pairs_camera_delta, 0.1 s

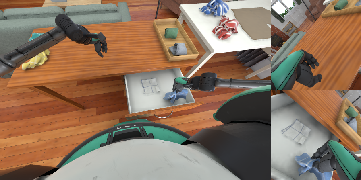R 253 5 570, 2 59 81, -17 -79 59, 0, tips 11 39 124, 22 49 125, 4 53 126, -12 48 122, -28 49 109. L -188 -218 528, -2 42 91, -25 88 -41, 24, tips 15 -27 124, 21 -67 125, 4 -66 125, -13 -67 121, -28 -68 109. Base. Head -10 58. Camera 1274, 2 -42 -91

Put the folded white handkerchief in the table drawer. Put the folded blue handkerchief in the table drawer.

R: position x=-2 y=-8 z=+13 rotation rx=+1.8 ry=-0.4 rz=+0.3 thumb thumb_x=+6 thumb_y=+21 thumb_z=-8 index index_x=-2 index_y=-11 index_z=-5 middle middle_x=+0 middle_y=-8 middle_z=-4 ring ring_x=+0 ring_y=+0 ring_z=+0 little little_x=+0 little_y=+0 little_z=+0 | L: position x=+0 y=+0 z=+0 thumb thumb_x=+0 thumb_y=+0 thumb_z=+0 index index_x=+0 index_y=+0 index_z=+0 middle middle_x=+0 middle_y=-1 middle_z=+0 ring ring_x=+0 ring_y=+0 ring_z=+1 little little_x=-1 little_y=+1 little_z=+1 | base forward=+0 left=+0 turn_left=+0.0
